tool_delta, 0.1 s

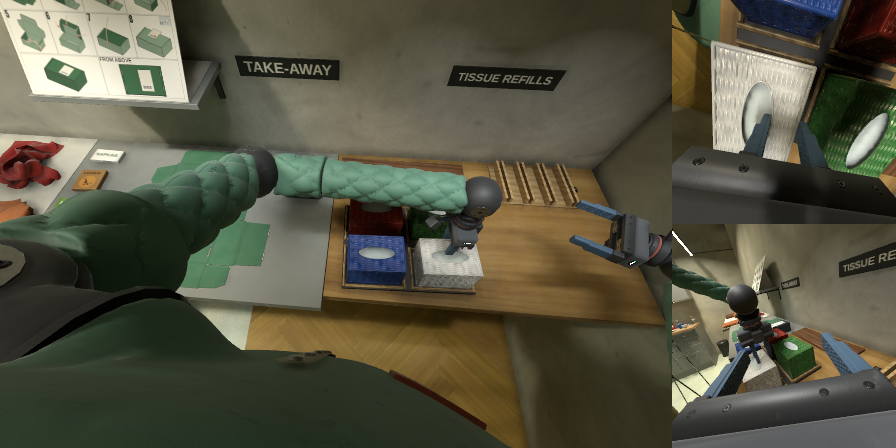R 558 579 369, -86 1 50, 50 0 86, 100. L 305 720 389, 0 100 0, 4 0 100, 36. Base. Camera 825, 0 85 53, 100 0 0

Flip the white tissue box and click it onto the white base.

R499502500500500500500 L500500506500500500484 B500500500
